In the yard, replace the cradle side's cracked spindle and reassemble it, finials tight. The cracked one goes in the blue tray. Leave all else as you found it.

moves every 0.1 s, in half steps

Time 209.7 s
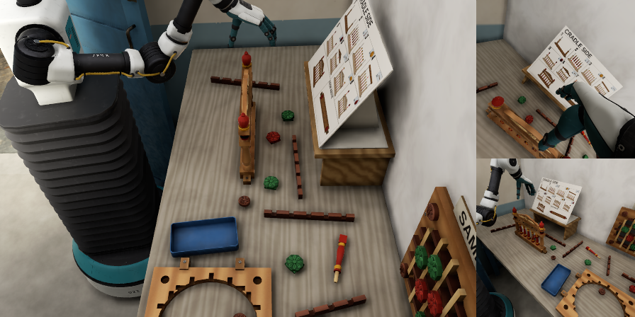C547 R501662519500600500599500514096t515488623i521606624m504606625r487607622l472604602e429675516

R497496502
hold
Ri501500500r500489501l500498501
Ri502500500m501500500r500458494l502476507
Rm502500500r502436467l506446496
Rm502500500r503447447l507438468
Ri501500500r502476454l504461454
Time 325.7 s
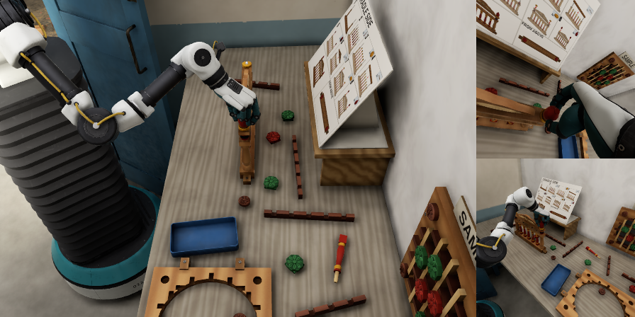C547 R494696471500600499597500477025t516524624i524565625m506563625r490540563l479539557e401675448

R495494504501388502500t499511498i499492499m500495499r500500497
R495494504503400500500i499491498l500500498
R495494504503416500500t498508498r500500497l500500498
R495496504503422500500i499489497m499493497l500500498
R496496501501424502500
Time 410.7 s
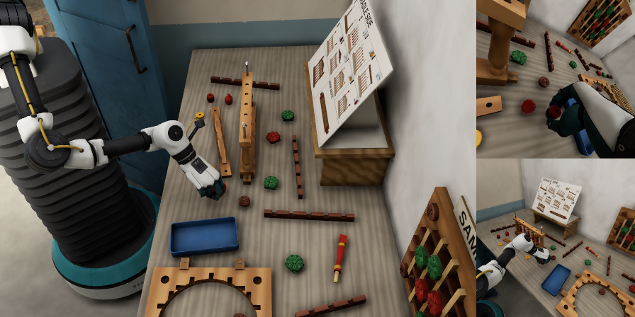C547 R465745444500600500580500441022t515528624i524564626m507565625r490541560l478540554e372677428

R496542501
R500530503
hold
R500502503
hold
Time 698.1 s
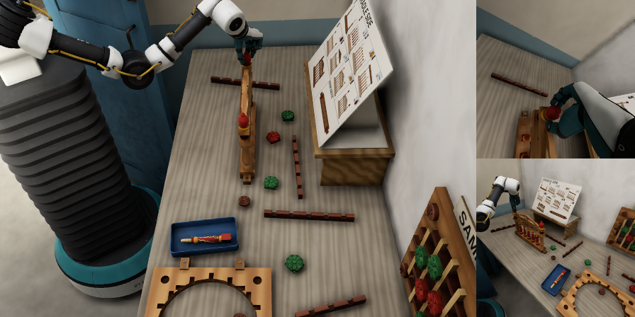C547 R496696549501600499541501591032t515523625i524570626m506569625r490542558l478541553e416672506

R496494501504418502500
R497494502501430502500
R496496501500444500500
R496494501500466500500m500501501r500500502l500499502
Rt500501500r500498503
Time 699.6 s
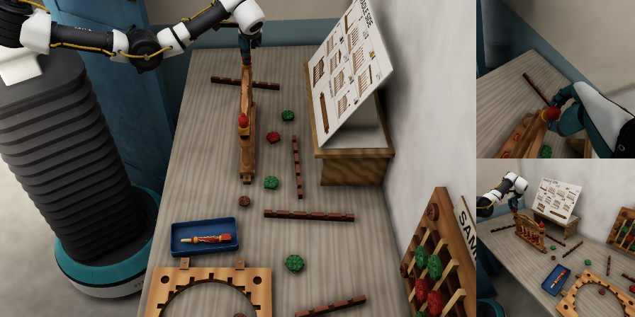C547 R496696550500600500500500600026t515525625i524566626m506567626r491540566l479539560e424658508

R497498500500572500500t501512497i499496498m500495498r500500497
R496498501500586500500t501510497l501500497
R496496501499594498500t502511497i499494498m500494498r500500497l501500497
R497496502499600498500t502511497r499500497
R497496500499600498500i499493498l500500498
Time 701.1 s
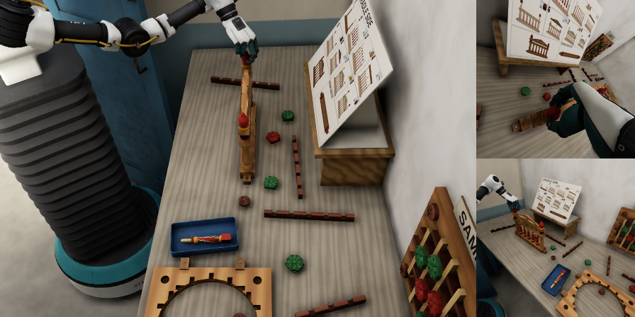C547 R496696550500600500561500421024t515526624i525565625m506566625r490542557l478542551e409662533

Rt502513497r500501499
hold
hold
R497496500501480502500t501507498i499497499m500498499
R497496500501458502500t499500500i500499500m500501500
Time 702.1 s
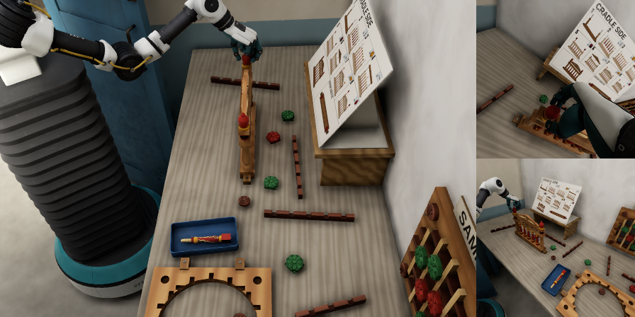C547 R496696549499600500600501500032t515522625i524569625m506569625r490543556l478542551e403677523

R497496502502384499500
R497496502500382500500
R497496502500384500500
R497494502503382500500
R496496501504384502500m500501500r500499502l500499501
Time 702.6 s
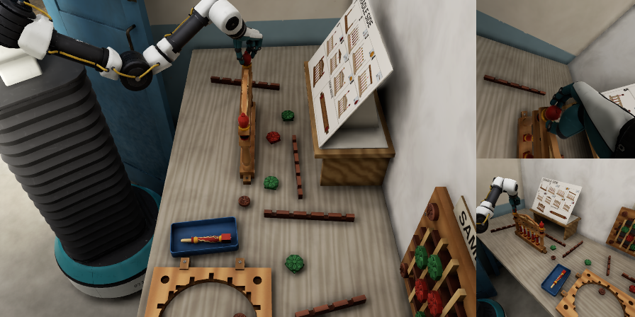C547 R496696550500600499550501586032t515522625i524569625m506569625r490543556l478542551e413675508

R496494501503400500500t500501500l500499502
R496494501501420502500i500501500r500500503l500499504
R496494501501432502500r500500503
R496494501501444502500r500500504l501499504
R496494501500464500500i499500500l501499504
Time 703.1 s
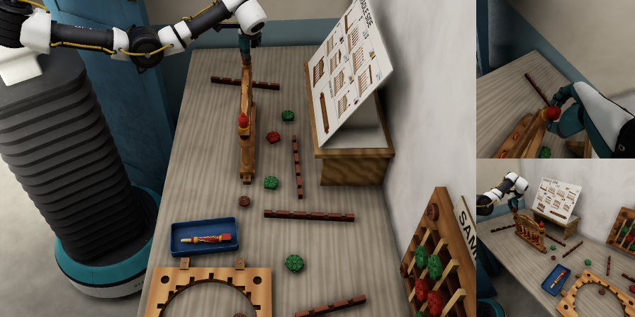C547 R496696550500600500488500599032t515523625i524570625m506570625r490542561l478540556e425656508

Rr500500503l501499503
R494496499500498500500l501499502
Rr500500502l500500502
Rt500502500m500499500r500499503
R496496501500502500500t500506500i500496500m500495500l500500501
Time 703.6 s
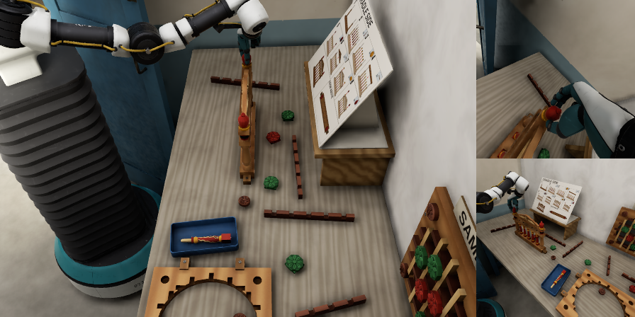C547 R496696550500600500486500599030t515524625i523570625m506570625r490541565l478539560e426653509

R496496501500504500500r500499502
R497498500500514500500t500501500i500496500m500495500
R497498500500528500500i500495500m500501500
R497498500500548500500t500506499i500499500m500498499
R497498500499568498500t501512497i499498499m500496498r500500498l500501498
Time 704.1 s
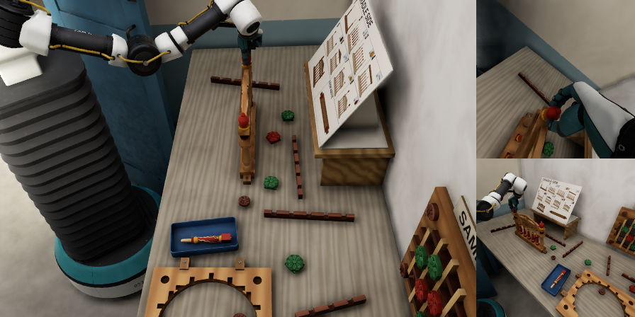C547 R496696550500600500511500599026t514526625i524566626m507568625r490540566l479539560e422662507

R497498500499584498500t502515496i499496498m500493497r500500497l501500497
R496496501500594500500t502513497i499494498m499493498
R497496502500598500500t502511497r500500497l501501497
R497496502500600500500r500500497l501500497
R498496501499600498500m500493498
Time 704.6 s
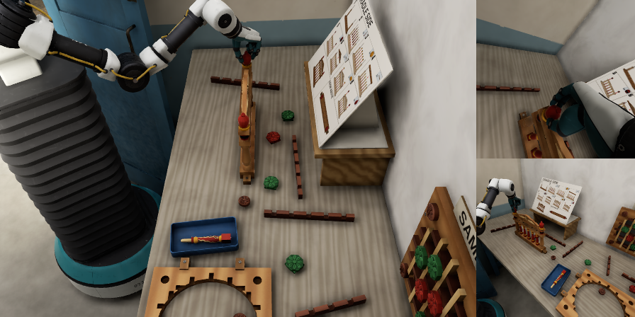C547 R496696550499600500582500557024t515528624i524567625m506567625r490540561l479540555e409678510

R498496501499598498500r500500497l500500498
R497496500499600498500
R497496500499600498500t500512497r500501497l500500498
R497496500497600500500
R499496498498600501500m500494498r500501498l500501498
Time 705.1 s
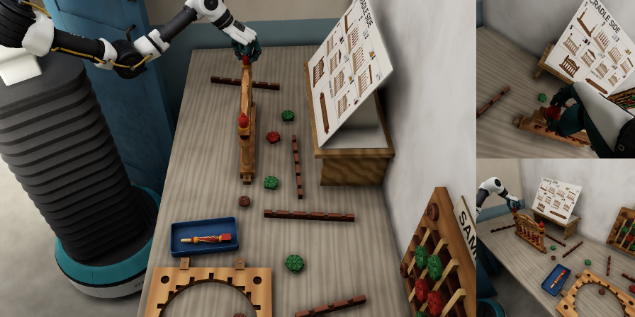C547 R496696550500600500596500472024t515528624i524567625m506567625r490541558l479540553e403676525

R499496498500598500500
R499496498499592498500
R498494497497582500500r499501499l500501499
R498494497499554498500
R498494497500524500500
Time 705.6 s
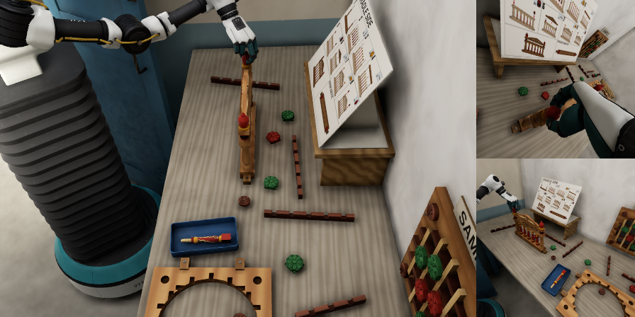C547 R496696550500600500559500419025t515526624i524566625m506566625r490542556l478541551e410660534

hold
R496496498500500500500
hold
hold
R496496501500500500500
hold
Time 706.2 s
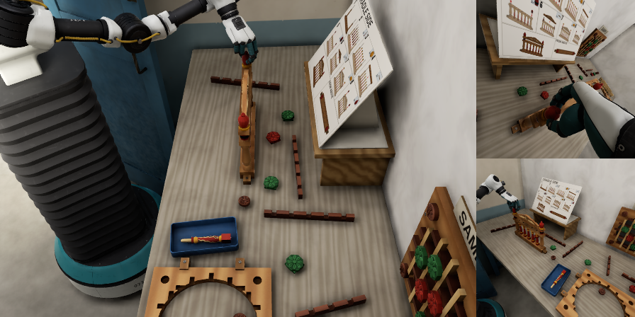C547 R496696550500600499558499419025t515526625i524566625m506566625r490542556l478541551e410659534

hold
hold
R496496498501480502500t501509498i499497499m500497499r500501500
R498496497501456502500t500502500i500499500m500499500r500501500
R496496498502428499500t499498500i500501500m500502500r500499500
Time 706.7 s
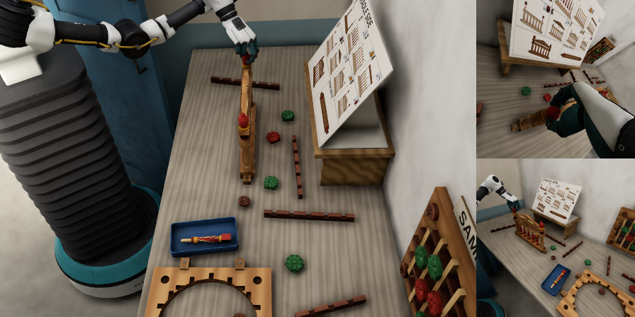C547 R496696550499600500572500431026t516525625i524567625m506566625r490543556l478541551e408663532

R497496500502406499500t499497500i500503500m500504500r500499500
R497498500500392500500m500503500
R498496501500386500500
R497496502502384499500r500499502l500499501
R497496502502384499500r500500503l500500503
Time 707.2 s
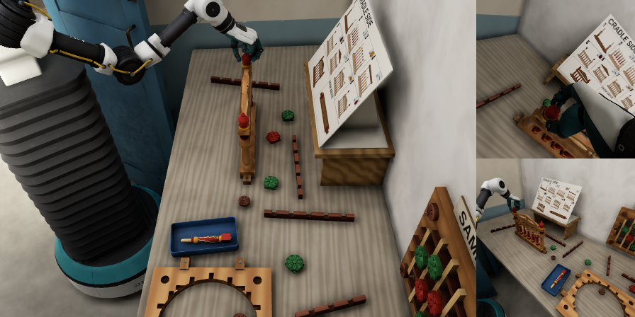C547 R496696549500600499598500521031t515523625i524569625m506569625r490541557l478541551e404678520

R497496502502384499500r500499504l500499503
R497496502501382502500
R497494502501382502500l500500502
R494494502503384500500r500500502l500500502
R494494502504400502500r500500502
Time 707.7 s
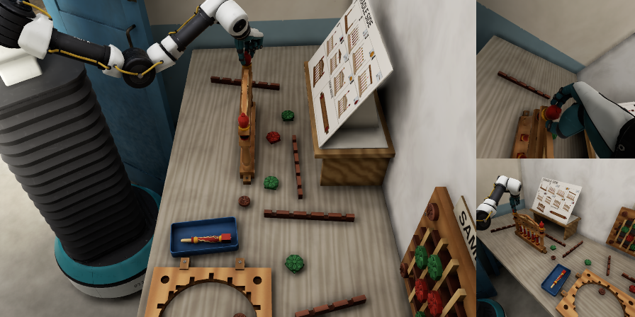C547 R496696549501600499533501595032t515523625i524570625m506570625r490540561l478541555e416671506

R496494501504420502500
R497494502501434502500r500500501
R496494501500444500500r500500501l501500501
R496494501502466499500r500500502l501499502
R496494501502486499500t500501500r500500502l501499503
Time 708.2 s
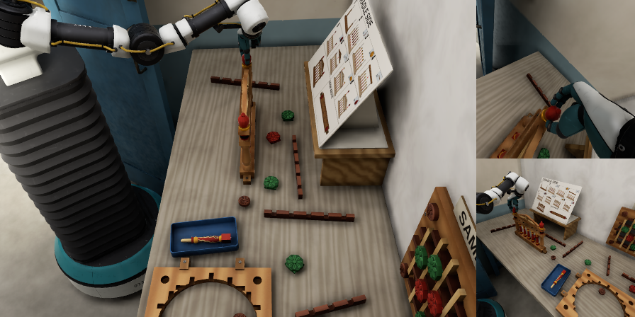C547 R496696550500600500486500599032t515523625i524570625m506570625r490540564l479540557e426654509

R494496499500498500500r500500502
Rr500500502
Rl500500501
hold
Rt500506500i500496500m500495500
R497496500500502500500
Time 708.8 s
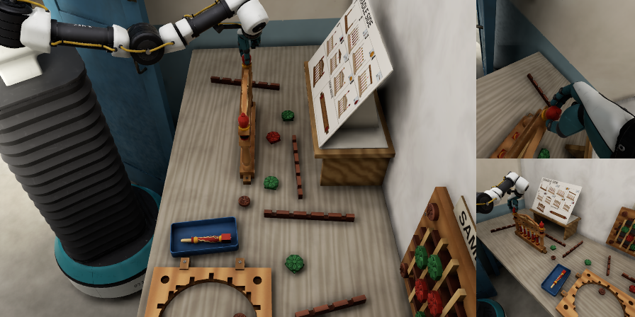C547 R496696550500600500486500599028t515525625i524568625m506568626r490540566l479539559e426654509

R497496500500508500500t500503500i500496500m500495500
R497496500500520500500i500501500m500499499
R497496500500536500500t500507498i499499499m500497498
R497498500500558500500t501512497i499497499m500495498r500500497l500500498
R496498501500578500500t501514496i499494499m499493498l501500497
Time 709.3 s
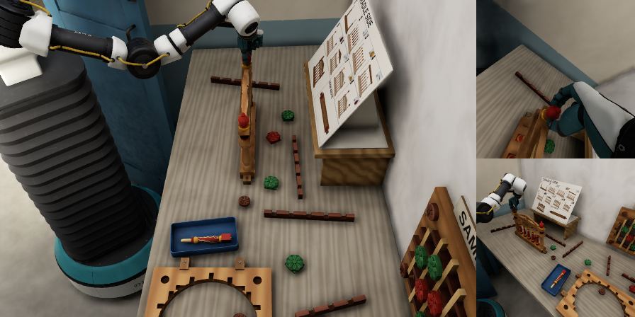C547 R496696549499600500519500598025t515527625i524567625m507568625r490540565l478539558e421663506

R494496502499590498500r500500497
R496496501499596498500t502512497r500500497l501501498
R497496502500600500500m500493498r500500497l501500498
R498496501500600500500l500500498
R498496501499600498500r500500497l500500498
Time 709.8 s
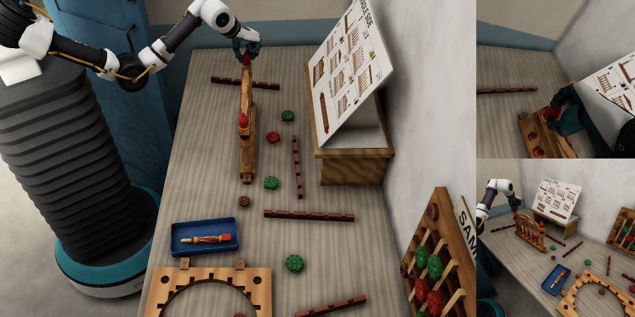C547 R496696549500600501587500550024t515527624i524567625m506567625r490540561l479540555e408678511

R497496500497600500500
R497496500497600500500r500501497l500501498
R497496500497600500500
R497496500499600498500
R497496500500602500500r500501498l500501498
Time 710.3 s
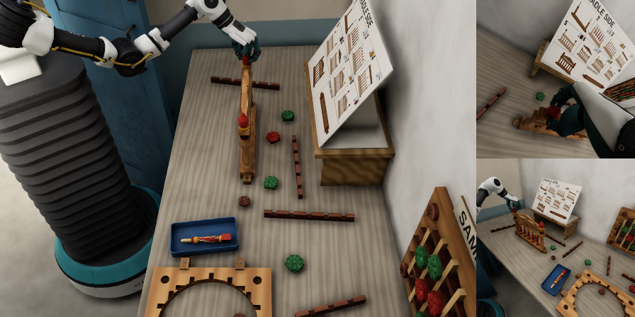C547 R496696550500600501593500464024t516527625i524567625m506567625r490541557l479541552e403675526

R499496498498594501500
R499496498498590501500
R499496498499570498500t500512497m500495498r499502499
R496496498499536498500
hold
